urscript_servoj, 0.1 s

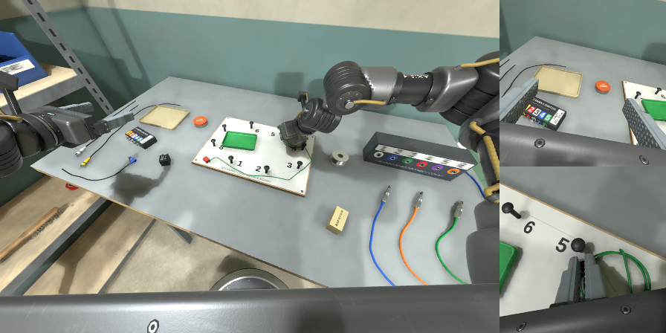R joints 102 31 -99 114 -65 -27 -30, 604 -140 21, 59 20 -78, 33 -94 0, 8. L joints -9 104 15 144 -23 -34 -64, 505 348 185, 92 -25 -29, -28 -96 -6, 110. Torso joints 603. Base. Camera 127 -1 422, 63 -1 -77, -2 -100 0
servoj([1.7731, 0.5445, -1.7289, 1.9946, -1.1353, -0.4701, -0.5180]) # right
rq_move(238) # right
servoj([-0.1535, 1.8126, 0.2616, 2.5096, -0.4070, -0.6000, -1.1198]) # left
rq_move(0) # left
set_torso([0.603])
set_base([0.000, 0.000, 0.0000])

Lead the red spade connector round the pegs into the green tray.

servoj([1.8222, 0.5585, -1.7246, 2.0296, -1.1615, -0.4330, -0.4805]) # right
rq_move(244) # right
servoj([-0.1546, 1.8122, 0.2617, 2.5100, -0.4062, -0.6010, -1.1209]) # left
set_base([0.000, 0.000, -0.0006])
